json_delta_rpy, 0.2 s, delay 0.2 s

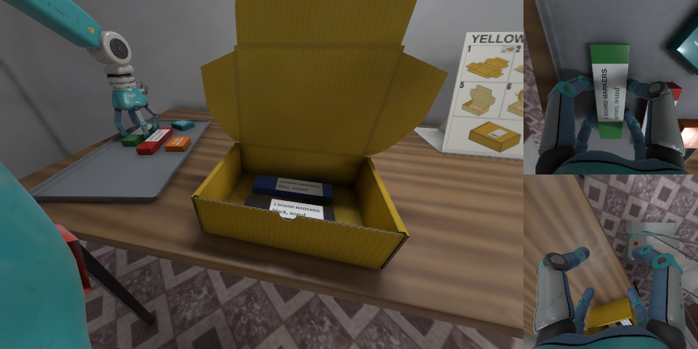R 407 -198 924, 0 -1 -100, -72 70 0, 79, tips 0 -46 123, 46 0 123, 0 46 123, -46 0 123. L 320 690 799, 0 0 -100, 100 -9 0, 55, tips 0 34 124, 35 0 123, 0 -35 123, -34 0 123. Base. Head 40 36. Camera 144 56 1021, 62 52 -58, 64 -77 0

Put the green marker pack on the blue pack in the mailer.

{"left": {"grip": 0.28, "ring": {"ring_x": -1.0, "ring_y": 0.0, "ring_z": 0.1}}}
